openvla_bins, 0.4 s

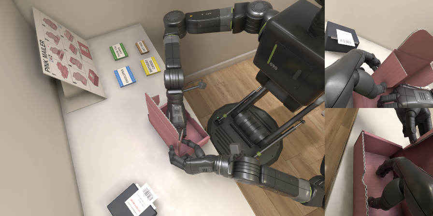R 72 83 832, 4 51 86, 7 86 -51, 58, tips 15 9 124, 23 82 125, 6 83 125, -10 40 66, -21 39 59. L 57 128 688, -51 -49 71, 83 -50 25, 32, tips 15 -26 123, 23 -73 125, 6 -73 125, -10 -40 65, -21 -39 59. Base. Camera 781, -5 -50 -86

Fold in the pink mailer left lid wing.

128 128 128 128 128 128 146 128 130 129 129 129 129 128 128 128 128 128 128 128 128 128 120 122 132 128 128 128 59 128 129 129 128 129 128 128 129 129 128 128 126 128 128 126 128 128 128
